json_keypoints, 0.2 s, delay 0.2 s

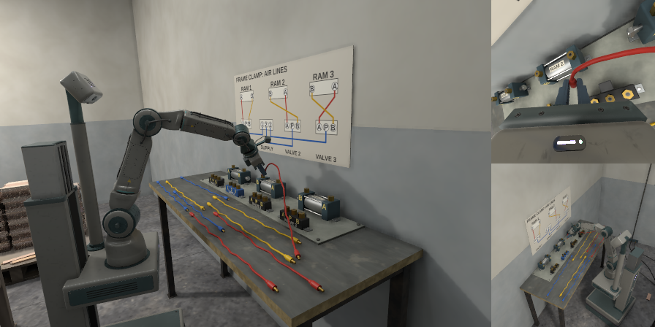R 652 57 148, 51 33 -79, -1 -92 -39, 14. Base. Camera 242 -1088 429, 27 94 -20, 96 -29 -4
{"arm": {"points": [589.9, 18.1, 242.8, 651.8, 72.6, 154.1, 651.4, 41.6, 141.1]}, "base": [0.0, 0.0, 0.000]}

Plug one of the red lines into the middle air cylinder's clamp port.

{"arm": {"points": [625.3, 49.9, 245.6, 700.6, 82.5, 157.4, 704.4, 62.6, 155.6]}}
